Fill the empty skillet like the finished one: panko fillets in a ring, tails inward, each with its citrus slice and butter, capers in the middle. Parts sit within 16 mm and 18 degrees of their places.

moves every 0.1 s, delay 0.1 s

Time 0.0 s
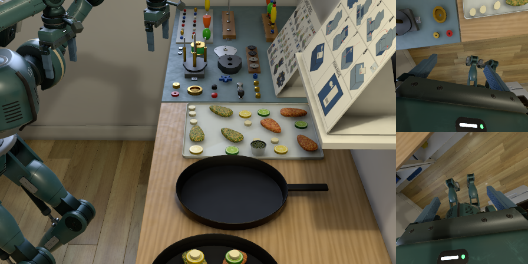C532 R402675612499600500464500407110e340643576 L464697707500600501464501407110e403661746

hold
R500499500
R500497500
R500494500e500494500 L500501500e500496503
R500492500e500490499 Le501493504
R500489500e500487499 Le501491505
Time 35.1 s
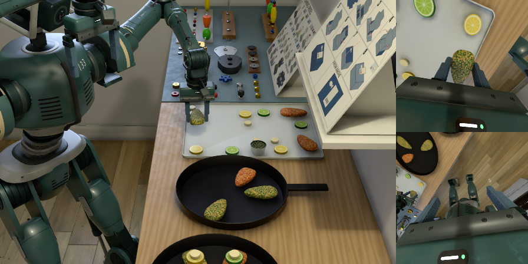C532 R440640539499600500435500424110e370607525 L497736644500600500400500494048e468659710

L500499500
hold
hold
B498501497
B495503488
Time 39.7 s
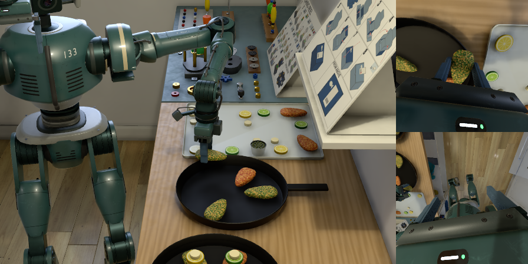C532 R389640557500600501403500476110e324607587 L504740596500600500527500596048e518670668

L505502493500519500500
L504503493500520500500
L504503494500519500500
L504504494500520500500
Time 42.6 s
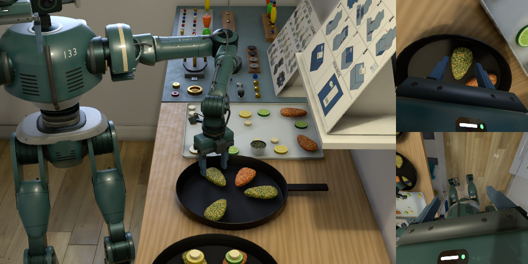C532 R389640557500600501403500476110e324607587 L510746589500600500586500551061e519676662

L514489507500486500500
L516492508500482500500
L517494508500480500500
L517496509500481500500
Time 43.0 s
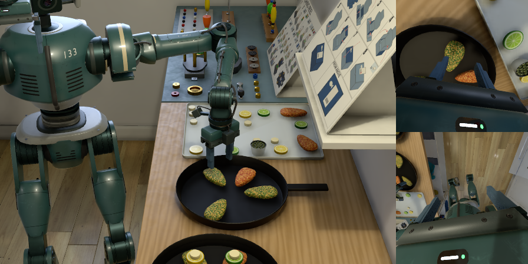C532 R389640557500600501403500476110e324607587 L516742592500600500572500569061e518672666

L517498509500481500500
L517499509500481500500e498497506
L518499509500480500500
L518499509500480500500
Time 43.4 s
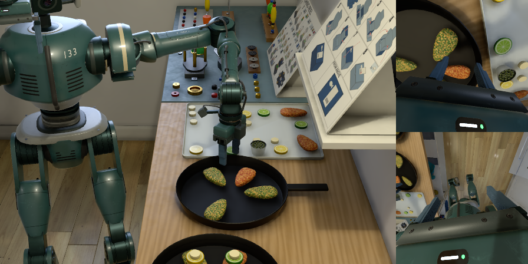C532 R389640557500600501403500476110e324607587 L523741596500600500550500587061e517669669

L517500509500481500500
L518500509500481500500
L518500509500481500500
L517501509500481501500
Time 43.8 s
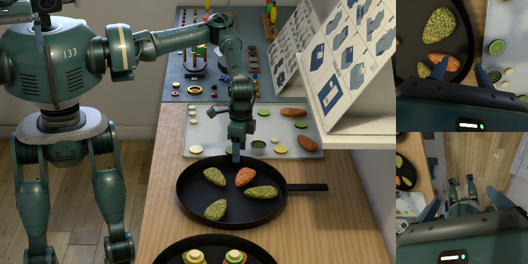C532 R389640557500600501403500476110e324607587 L531741600500600500524500597061e516667671

L518500509500481500500
L517500509500481500500
L517500508500480500500
L517500508500481500500
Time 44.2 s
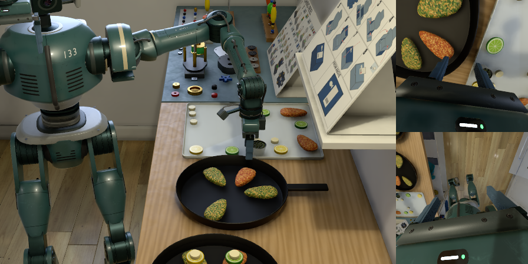C532 R389640557500600501403500476110e324607587 L537741603500600500499500600061e516666672

L518500509500481500500
L518500509500481500500
L518500509500481500500
L517500509500480500500
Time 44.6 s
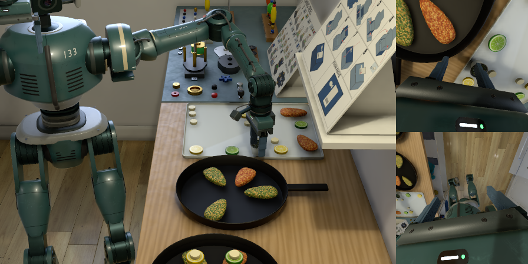C532 R389640557500600501403500476110e324607587 L546741607500600500468500595061e515665673

L517500509500480500500
L518500509500481500500
L518500509500481500500
L517500508500481500500
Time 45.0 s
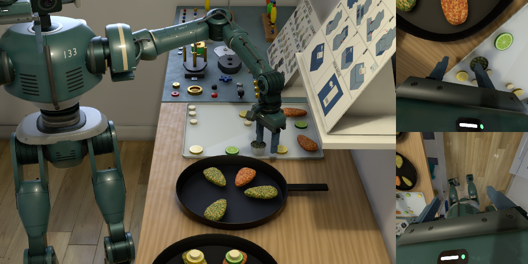C532 R389640557500600501403500476110e324607587 L553741611500600500442500582061e515665673

L517500508500481500500
L518501509500481500500
L518501509500481500500
L517501509500481500500
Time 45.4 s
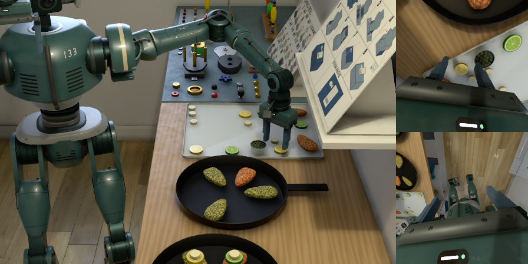C532 R389640557500600501403500476110e324607587 L559741614500600500424500565061e516666672

L517500508500480500500
L517500509500480500500
L518501509500481500500
L518502509500481500500
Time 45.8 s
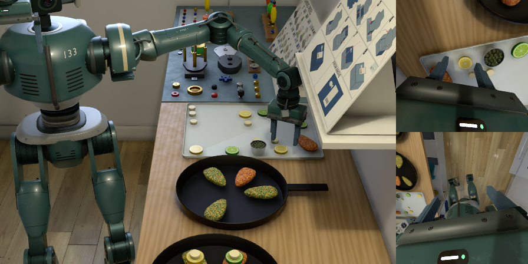C532 R389640557500600501403500476110e324607587 L567741618500600500409500540061e516667671

L517503508500481500500
L517503508500481500500
L517504509500481500500
L517505509500481500500
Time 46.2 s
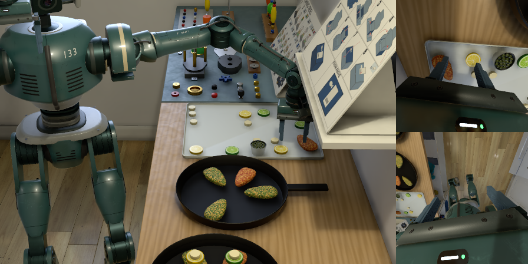C532 R389640557500600501403500476110e324607587 L575742622500600499401500510061e518671667

L517505509501481500500
L517506508501480500500
L517506508500480500500
L516505508500481500500
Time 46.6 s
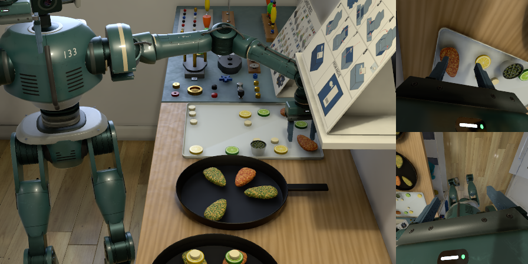C532 R389640557500600501403500476110e324607587 L581744625500600500401500485061e519675664

L513504507500484500500
L510503505500488500500
L506502503500493500500
hold
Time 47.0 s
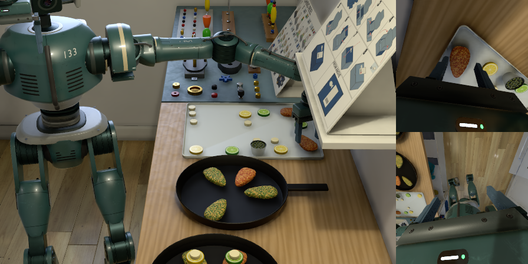C532 R389640557500600501403500476110e324607587 L587746629500600500408500461061e520680659

hold
hold
L500504501500501500500
L500508501
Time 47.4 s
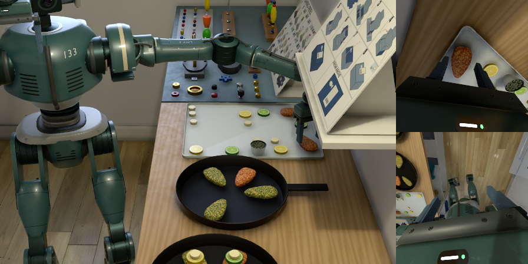C532 R389640557500600501403500476110e324607587 L588746628500600500408500460061e520680659

L500511501500501500500
L500511500
L500509500
L500505500
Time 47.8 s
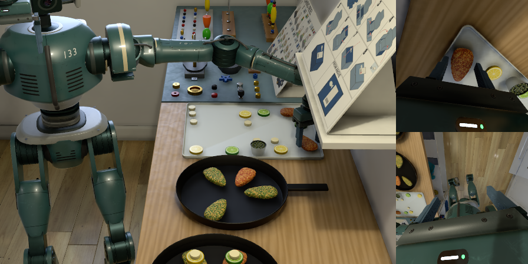C532 R389640557500600501403500476110e324607587 L588751629500600500408500461061e520682658

L499502500
L498501499
L497500499
hold
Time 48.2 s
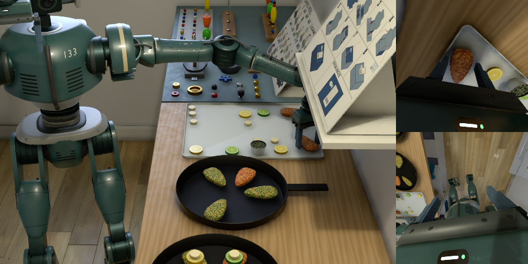C532 R389640557500600501403500476110e324607587 L587752628500600500408500461061e520681658

L499502500
L500505500
L500504499500500500497
hold
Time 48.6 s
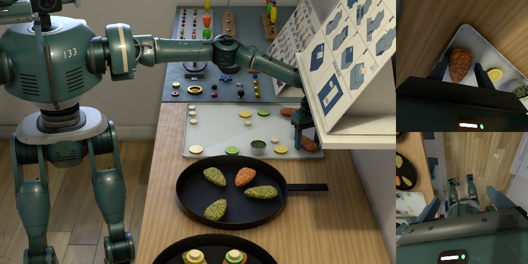C532 R389640557500600501403500476110e324607587 L587753628500600500408500461061e520681658

L500500500
L500500500500500500497
hold
L500500500500500500497
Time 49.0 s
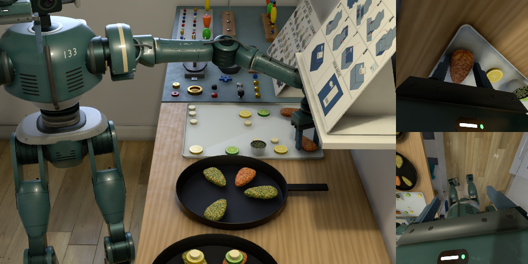C532 R389640557500600501403500476110e324607587 L587753628500600500408500461055e520682658

hold
L500500500500500500497
hold
L500500500500500500497
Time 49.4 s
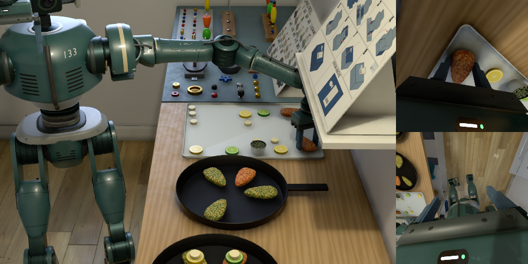C532 R389640557500600501403500476110e324607587 L587753628500600500408500461049e520682658

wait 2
L500497500
L500493500
L498488497
L494484492
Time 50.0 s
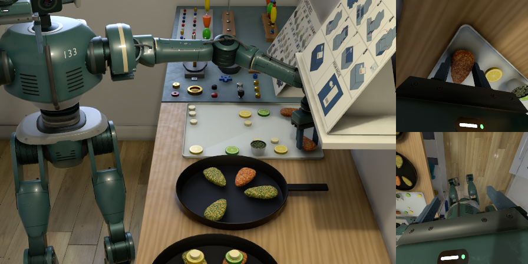C532 R389640557500600501403500476110e324607587 L587751628500600500408500461049e520680659

L489484484500499500500
L484487474
L478490465500498500500
L474491459500498500500
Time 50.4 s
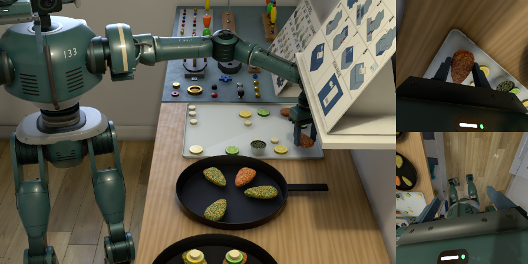C532 R389640557500600501403500476110e324607587 L581745620500600500408500460049e519678661

L472491457500498500500
L472491456
L472493456500498501500
L472495456500498501500
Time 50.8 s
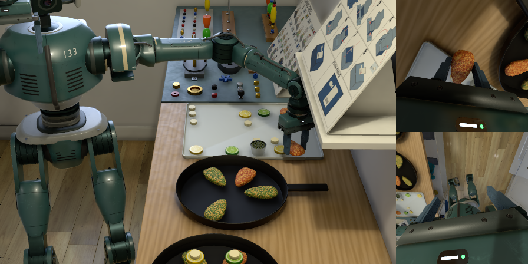C532 R389640557499600501403500476110e324607587 L570741602500600500409501458049e520681657

L472497455500498500500
L472498455
L471498455500498500500e499512472
L471498456
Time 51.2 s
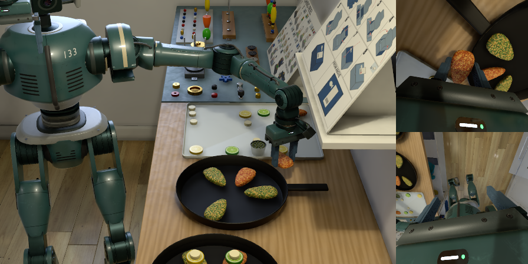C532 R389640557499600501403500476110e324607587 L558740583500600500411500455049e520687646

L471498455500498500500
L471499455
L472501456500498501500
L472506456
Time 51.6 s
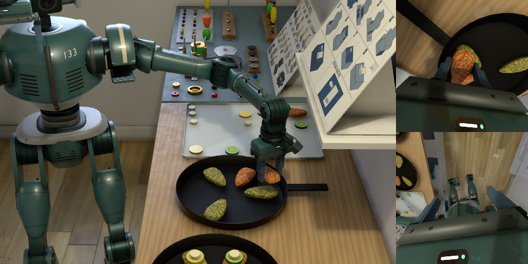C532 R389640557500600501403500476110e324607587 L548740566500600500412501453049e519691635

L475510460499498500500
L479511467
L485509477500498500500
L491506485
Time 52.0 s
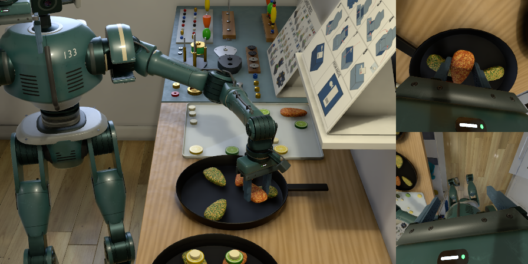C532 R389640557499600501403500476110e324607587 L536744548500600500413500451049e513695619

L495503492
hold
hold
hold
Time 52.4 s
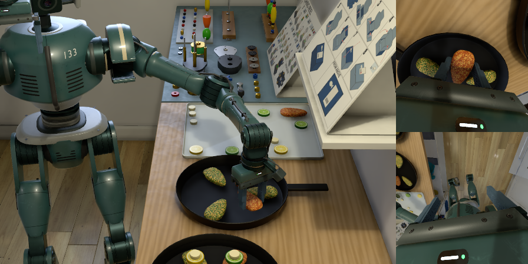C532 R389640557500600501403500476110e324607587 L534745545500600500414500450049e512696616

hold
L501505498500499500500
L502511497500498500500
L502515497500498500500
L501515498
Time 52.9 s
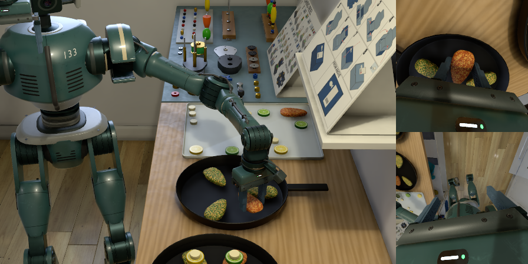C532 R389640557500600501403500476110e324607587 L535747545500600500414500448049e512696616

L500512500500499500500
L500508500500499500512
hold
hold
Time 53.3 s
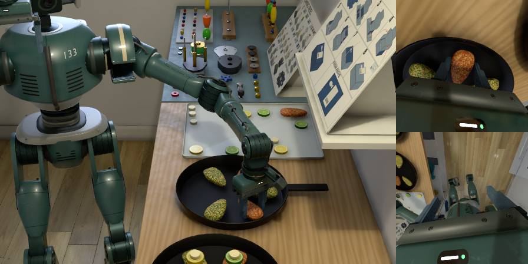C532 R389640557500600501403500476110e324607587 L535752544500600500415500447054e511698615

hold
hold
L500496500
L501490501
L501483503500498500500
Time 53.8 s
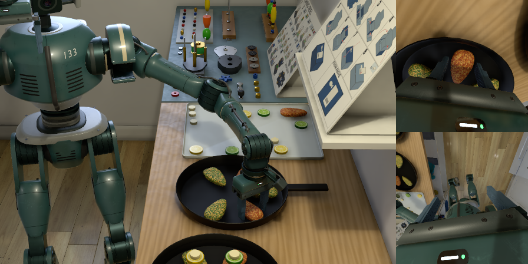C532 R389640557500600501403500476110e324607587 L535752544500600500415500447061e511698615

L503480508500496500500
L506482520500494500500
L511486532500492500500
L515490543500491500500e516489543
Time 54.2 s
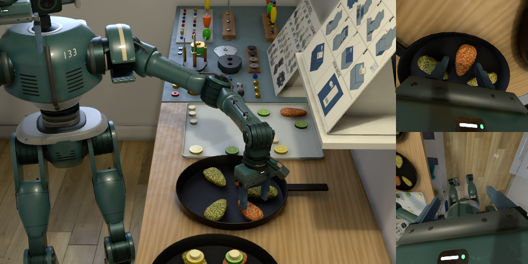C532 R389640557500600501403500476110e324607587 L537744550500600500419500441061e515695623

L517492548500491500500
L517495551500491500500
L517499551500491501500
L518500551500491501500
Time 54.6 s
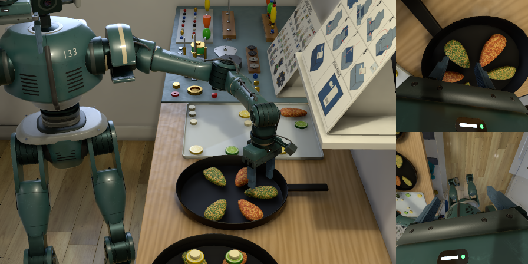C532 R389640557500600501403500476110e324607587 L544741570501600500428500431061e520689644

L518501552500491500503
L518501552500491500500
L517501551500491500500
L517502551501491500500
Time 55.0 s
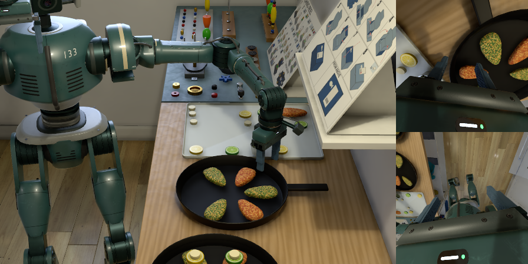C532 R389640557500600501403500476110e324607587 L551741592500600499437500422064e519676662

L517502551500491500500
L518502552500491501500
L518501552500491501500
L518502552500491500500e490481519
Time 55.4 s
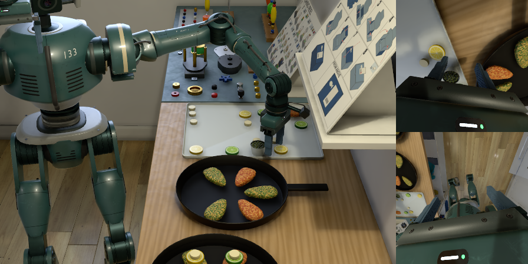C532 R389640557500600501403500476110e324607587 L557742611500600500447500415064e516666671

L518502551500492500500e490486518
L518503551500492500500e492491515
L518503551501491500500
L517504551501491500500
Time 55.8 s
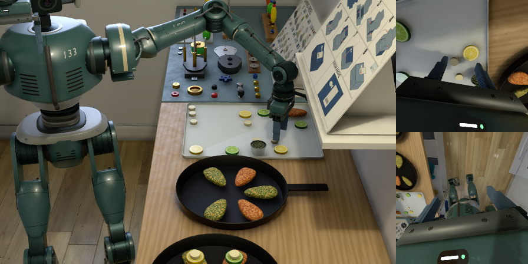C532 R389640557500600501403500476110e324607587 L566743636500600499459499409064e511659679

L517504552500491500500
L518504552500491500500
L518504551500491500500
L517504550501491500500
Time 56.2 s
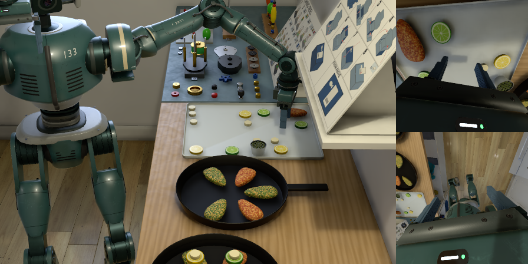C532 R389640557500600501403500476110e324607587 L573744658500600499472499404064e509659683

L516504549501491500500
L515504543500491500500
L512503534500492500500
L508502523500493500500
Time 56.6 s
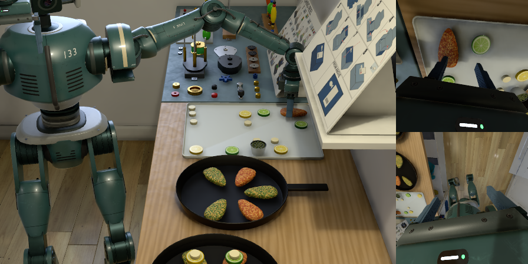C532 R389640557500600501403500476110e324607587 L579746677500600499485499401064e510663683

L505501513501494500500
L502500506
hold
hold
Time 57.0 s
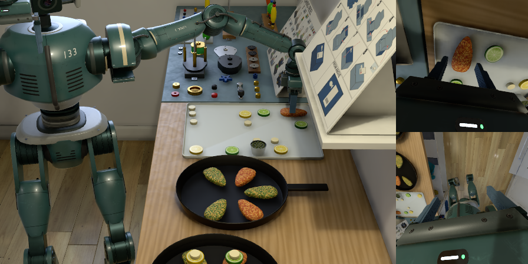C532 R389640557500600501403500476110e324607587 L581746682500600500492500400064e511665683

hold
L500505500
L498510499
L498514499
L499514499500499500497
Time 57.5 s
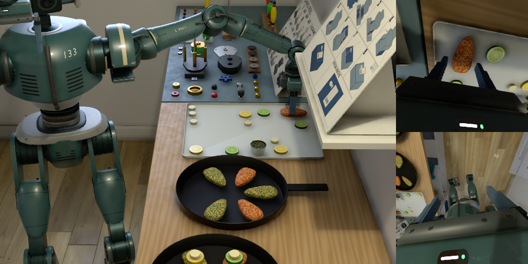C532 R389640557500600501403500476110e324607587 L581748682500600500491500400064e511665682

L500510499
L500506500500500500497
L500503501
hold
